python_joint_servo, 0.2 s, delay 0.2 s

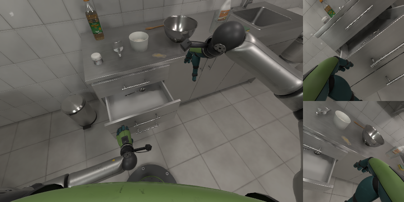R joints 68 44 -57 116 52 -90 52, 544 -157 1080, 0 0 -100, 99 13 0, 96, tips 15 -12 123, 21 106 124, 4 106 125, -13 107 122, -28 104 102. L joints -1 32 -64 111 -43 -84 97, 346 153 713, 29 12 -95, -87 -37 -32, 96, tips 15 12 123, 21 -105 125, 4 -107 125, -13 -107 122, -28 -104 102. Camera 121 3 1440, 56 2 -83, 4 -100 0
right.servo_j([1.188, 0.770, -0.989, 2.021, 0.912, -1.578, 0.901])
right.gripper.move(0.096)
right.move_thumb(0.015, -0.012, 0.123)
right.move_index(0.021, 0.106, 0.124)
right.move_middle(0.004, 0.106, 0.125)
right.move_ring(-0.013, 0.107, 0.122)
right.move_little(-0.028, 0.104, 0.102)
left.servo_j([-0.012, 0.563, -1.118, 1.935, -0.748, -1.464, 1.687])
left.gripper.move(0.096)
left.move_thumb(0.015, 0.012, 0.123)
left.move_index(0.021, -0.105, 0.125)
left.move_middle(0.004, -0.107, 0.125)
left.move_ring(-0.013, -0.107, 0.122)
left.move_little(-0.028, -0.104, 0.102)

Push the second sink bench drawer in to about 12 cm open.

left.servo_j([0.042, 0.522, -1.099, 1.693, -0.730, -1.299, 1.783])
left.move_index(0.021, -0.106, 0.124)
